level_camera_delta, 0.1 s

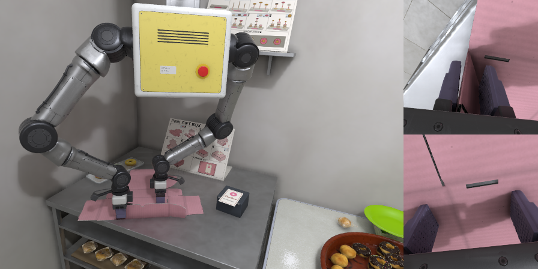R -161 707 1047, 0 100 0, 16 0 -99, 91. L -301 690 896, 0 100 0, -16 0 99, 26. Base. Camera 722, 2 34 94, 100 -5 0

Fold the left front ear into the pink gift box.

R504511497500499500501 L509500496500500500487
